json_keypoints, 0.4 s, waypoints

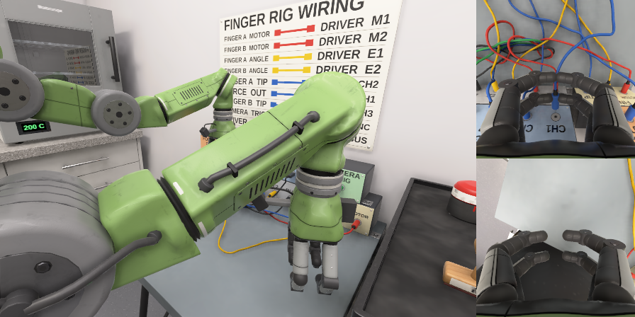R 382 -295 80, 0 0 -100, 85 53 0, 20, tips 18 -18 130, 18 18 131, -18 18 131, -18 -18 131. L 613 103 100, 0 0 -100, 1 100 0, 0, tips 18 7 131, 18 -6 131, -18 -11 129, -18 11 129. Base. Camera 86 -402 370, 73 61 -32, 65 -76 1
{"right": {"points": [381.7, -295.1, 199.5, 364.9, -305.3, 79.5, 398.7, -283.9, 79.6], "thumb": [18.4, -18.4, 130.4], "index": [18.4, 17.6, 130.8], "middle": [-18.4, 17.9, 130.6], "ring": [-18.4, -17.9, 130.7]}, "left": {"points": [613.3, 103.0, 219.6, 613.3, 112.9, 99.5, 613.0, 92.9, 99.6], "thumb": [18.2, 6.7, 130.7], "index": [18.4, -5.7, 130.6], "middle": [-18.4, -10.7, 128.9], "ring": [-18.4, 11.0, 129.1]}, "base": [0.0, 0.0, 0.000]}

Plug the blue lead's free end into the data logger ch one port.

{"right": {"points": [381.8, -294.9, 199.5, 364.9, -305.2, 79.4, 398.9, -283.7, 79.5], "index": [18.4, 17.9, 130.9], "middle": [-18.4, 17.9, 130.9], "ring": [-18.4, -18.1, 130.8]}, "left": {"points": [622.7, 104.8, 219.6, 622.9, 114.2, 99.6, 622.6, 94.2, 99.7], "thumb": [18.2, -10.8, 117.1], "index": [18.4, 20.6, 109.1], "middle": [-18.4, 14.3, 111.8], "ring": [-18.4, -13.9, 111.1]}, "base": [0.3, 0.0, -0.001]}
